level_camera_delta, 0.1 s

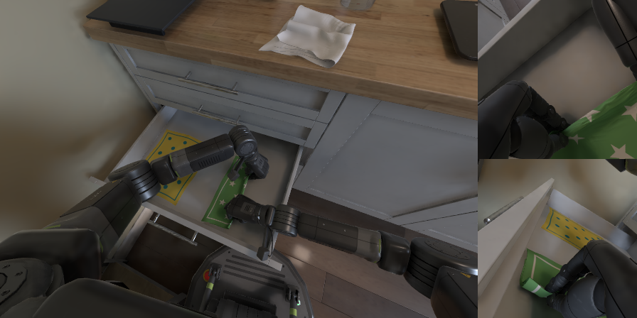R -74 655 117, -39 92 3, -82 -36 45, 0, tips 13 38 125, 22 47 124, 5 50 126, -12 47 122, -28 49 109. L -1 655 271, -34 93 15, -87 -37 32, 0, tips 14 -39 125, 24 -47 125, 4 -49 125, -13 -48 122, -28 -49 109. Base. Head 14 46. Camera 1155, -6 88 47, 100 7 0

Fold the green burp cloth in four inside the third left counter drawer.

R500500500500500500506t503495498i500515502m499514499r499517500l499514501 L500500500500500500504t502505499i497487501m500486500r500486500l499484501 B500500500
